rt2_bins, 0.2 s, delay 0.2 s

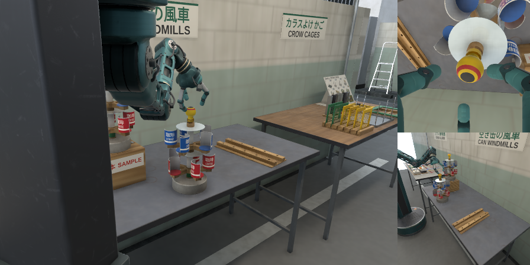R 681 154 379, 39 10 -92, -36 93 -5, 69, tips 0 -43 152, 38 22 152, -37 21 152. Base. Camera -356 -364 643, 86 40 -32, 43 -90 2

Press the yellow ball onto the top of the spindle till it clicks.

0 131 86 134 128 129 128 135 128 128 128 128 128 128 128 128 128 128 128 128
